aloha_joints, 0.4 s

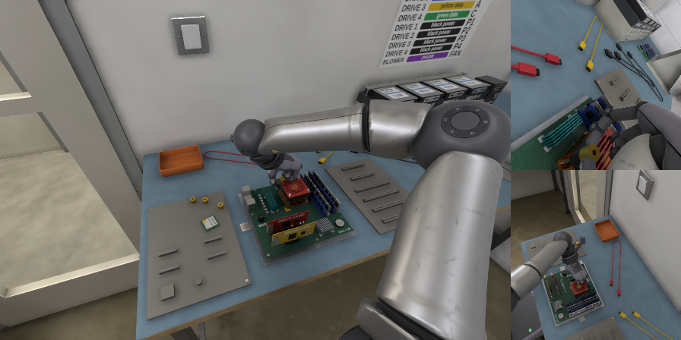R joints 148 48 28 109 92 93 -49, 448 -314 58, 0 0 -100, -3 -100 0, 4, tips 15 26 90, 20 47 92, 5 38 53, -9 36 47. Torso joints 653. Base. Head -30 42. Camera 122 -43 477, 64 -37 -67, -50 -87 0
[2.584, 0.831, 0.480, 1.903, 1.611, 1.620, -0.850, 0.05, 0.015, 0.026, 0.090, 0.020, 0.047, 0.092, 0.005, 0.038, 0.053, -0.009, 0.036, 0.047, 0.653, 0.000, 0.000, 0.000, -0.525, 0.732]

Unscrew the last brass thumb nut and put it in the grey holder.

[2.747, 1.388, 0.545, 2.159, 1.183, 1.387, -1.871, 0.00, 0.017, 0.036, 0.086, 0.017, 0.039, 0.086, 0.005, 0.038, 0.053, -0.009, 0.036, 0.047, 0.654, 0.000, 0.000, 0.000, -0.527, 0.732]
